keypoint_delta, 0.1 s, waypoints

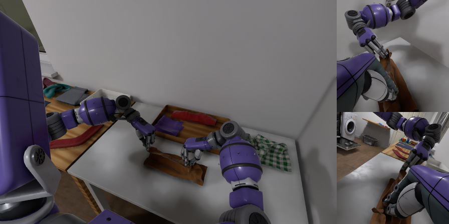R 57 598 435, -29 94 -17, -89 -21 40, 0, tips 15 36 125, 24 46 124, 8 48 126, -10 44 55. L -112 599 517, 7 94 -32, -89 20 40, 0, tips 9 -43 124, 17 -50 125, 7 -45 63, -10 -43 56. Base. Camera 1468, -2 61 79, 100 3 0

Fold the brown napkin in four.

R493487484505502499497500503t502523492i497493497m497491495r500499500 L492486484502501500502501500t508484495i503516493m500500501r500500500 B500500500
